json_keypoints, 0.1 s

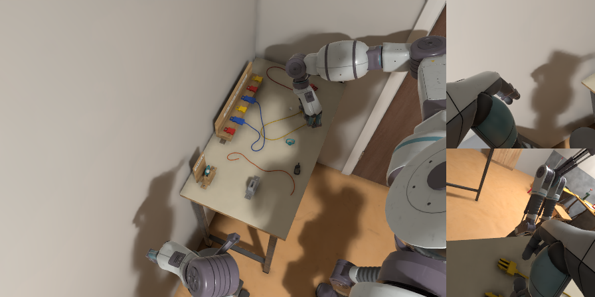R 446 -555 807, 1 1 -100, -74 67 0, 22, tips 24 28 133, 25 88 135, 9 54 93. L 551 241 1130, 0 0 -100, -100 0 0, 119, tips 21 14 152, 30 -130 154, 6 -130 154. Base. Camera 314 372 2130, 26 -43 -87, -90 -44 -5
{"right": {"points": [444.8, -556.4, 926.5, 461.8, -569.6, 806.6, 430.4, -541.0, 806.5], "thumb": [24.2, 28.4, 133.4], "index": [25.0, 88.1, 134.9], "middle": [8.5, 54.5, 92.8]}, "left": {"points": [550.8, 241.1, 1249.9, 481.3, 241.0, 1129.9, 620.3, 241.1, 1129.9], "thumb": [21.4, 13.5, 151.9], "index": [30.0, -129.6, 153.6], "middle": [5.8, -130.1, 154.5]}, "base": [0.0, 0.0, 0.000]}

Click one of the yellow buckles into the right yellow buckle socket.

{"right": {"points": [443.8, -556.4, 925.2, 460.9, -570.1, 805.3, 429.2, -541.5, 805.1], "thumb": [23.9, 27.9, 133.3], "index": [24.6, 87.9, 134.8], "middle": [8.5, 54.5, 92.9]}, "left": {"points": [550.6, 241.2, 1250.1, 481.1, 241.2, 1130.1, 620.1, 241.3, 1130.1]}, "base": [0.1, 0.0, 0.000]}
